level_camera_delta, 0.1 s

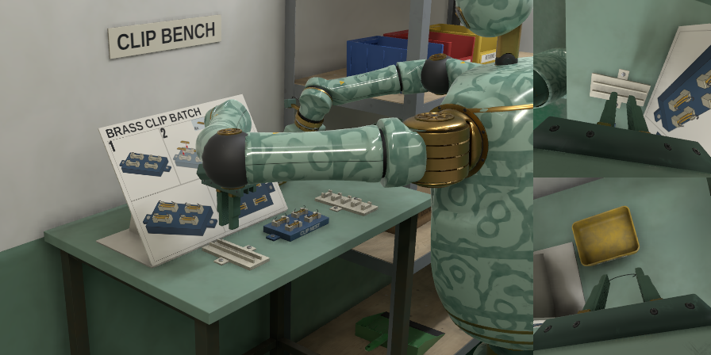R 65 588 1767, -29 92 27, 67 0 74, 46. L -76 578 1367, -1 100 1, -74 -1 67, 18. Base. Camera 661, 0 33 94, 100 0 0

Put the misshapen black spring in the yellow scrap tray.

R465501526509500510491 L500500500500500500500
